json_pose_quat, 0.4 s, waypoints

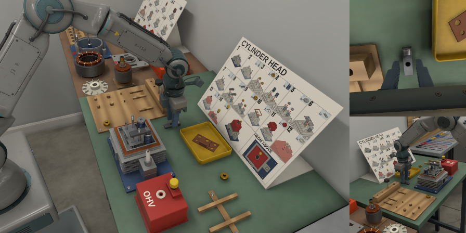R 610 -55 831, 1 -1 -100, -19 -98 1, 29. Base. Camera 188 -606 1454, 46 59 -66, 81 -58 5
{"arm": {"position": [0.610, -0.055, 0.831], "rotation": [0.003, 0.996, -0.093, 0.003], "gripper": 0.029}, "base": [0.000, 0.000, 0.000]}

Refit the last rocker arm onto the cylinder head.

{"arm": {"position": [0.609, -0.055, 0.813]}}
